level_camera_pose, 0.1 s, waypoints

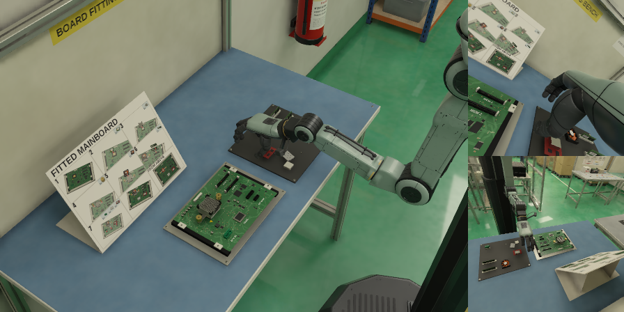R 58 1298 1302, -30 94 17, -72 -34 60, 62, tips 20 16 148, 31 97 150, 8 97 150, -13 48 79. Camera 1387, 0 72 70, 100 -1 0
R515825576470594517428466560062t500500500i500500500m500500500r500500500

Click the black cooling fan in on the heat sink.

R523827597478596518420472553061m500499500
